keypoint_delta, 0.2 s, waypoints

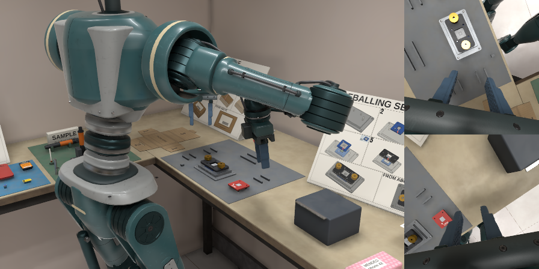R 155 505 1123, 13 99 1, 16 -1 -99, 33. L -14 503 1448, -1 96 -28, -100 1 5, 50. Base. Camera 638, -1 35 93, 100 2 0

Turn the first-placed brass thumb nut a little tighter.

R500500501501501499500501499 L492496519503498489503499495 B500500500
